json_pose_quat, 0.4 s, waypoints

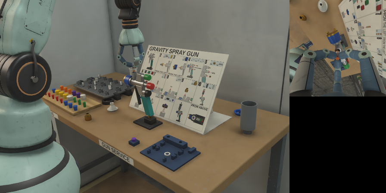R 425 103 1006, 0 0 -100, 58 -82 0, 6, tips 0 -11 132, 9 5 132, -10 6 132. Base. Camera -231 -690 1268, 62 70 -35, 73 -68 -7
{"arm": {"position": [0.425, 0.103, 1.006], "rotation": [0.001, -0.953, -0.304, 0.002], "gripper": 0.006, "thumb": [0.000, -0.011, 0.132], "index": [0.009, 0.005, 0.132], "middle": [-0.010, 0.006, 0.132]}, "base": [0.000, 0.000, 0.000]}

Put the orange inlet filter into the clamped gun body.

{"arm": {"position": [0.427, 0.103, 0.991], "rotation": [0.000, -0.953, -0.303, 0.001], "gripper": 0.000, "thumb": [0.000, -0.008, 0.129], "index": [0.003, 0.001, 0.127], "middle": [-0.004, 0.002, 0.128]}}
